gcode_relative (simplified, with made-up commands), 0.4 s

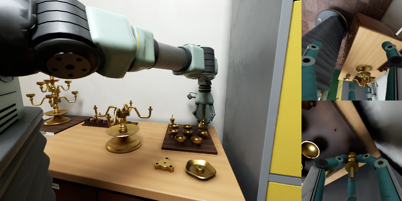R 265 -805 958, 0 0 -100, -33 -94 0, 26, tips 0 -21 146, 18 10 146, -18 11 147. L 429 73 1153, -14 -28 -95, 99 4 -15, 142, tips 0 82 147, 71 -41 147, -71 -41 147. Base. Camera -235 -218 1198, 86 -47 -18, -48 -87 -2

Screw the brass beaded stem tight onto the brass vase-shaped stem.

T1 G91 G1 X1.3 Y1.9 Z12.7 A-0.4 B0.0 C0.5 S10.0
T1 M100 (thumb) 0.0 2.7 -0.9
T1 M100 (index) -3.5 -1.7 -1.9
T1 M100 (middle) 3.4 -2.4 -2.4
